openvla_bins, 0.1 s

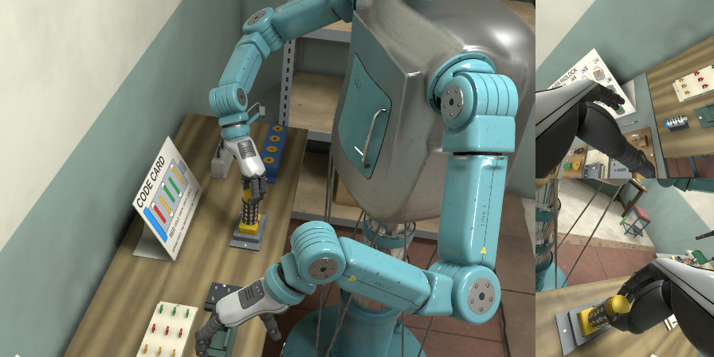R -38 34 1402, -5 77 64, 43 59 -68, 27, tips 14 25 125, 21 68 126, 4 67 126. L -44 257 958, -5 78 63, 97 -11 21, 96, tips 15 12 123, 21 -106 124, 4 -106 125. Base. Camera 1833, 5 -78 -63

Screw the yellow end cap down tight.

128 128 128 126 158 152 33 128 128 128 128 128 128 128 128 128 128 128 128 128 128 128 255 128 128 128 128 128 128 128 128 128 128 128 128
